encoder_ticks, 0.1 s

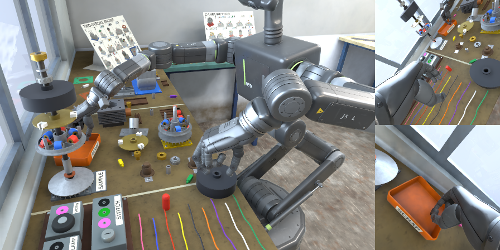R joints 101 15 -95 53 -121 61 -120, 756 -121 38, 7 -1 -100, 98 -18 7, 5, tips 15 32 124, 16 60 125, 6 45 62, -10 43 56, -22 41 51. L joints 133 76 -107 97 111 -68 -19, 507 368 175, 0 0 -100, -77 64 0, 34, tips 15 -22 125, 24 -71 126, 6 -71 125, -10 -41 66, -21 -39 60. Torso joints 164. Base. Camera 779 758 555, -39 -78 -50, -90 44 1
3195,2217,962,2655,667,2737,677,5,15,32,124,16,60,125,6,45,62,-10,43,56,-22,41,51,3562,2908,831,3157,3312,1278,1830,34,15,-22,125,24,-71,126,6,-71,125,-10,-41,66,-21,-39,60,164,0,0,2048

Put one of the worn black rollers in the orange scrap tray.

3189,2218,959,2658,662,2732,684,0,16,40,122,17,53,123,6,45,62,-10,43,55,-22,41,51,3562,2909,831,3157,3312,1278,1830,34,15,-22,125,24,-70,126,6,-70,125,-10,-41,66,-21,-39,60,164,0,0,2048
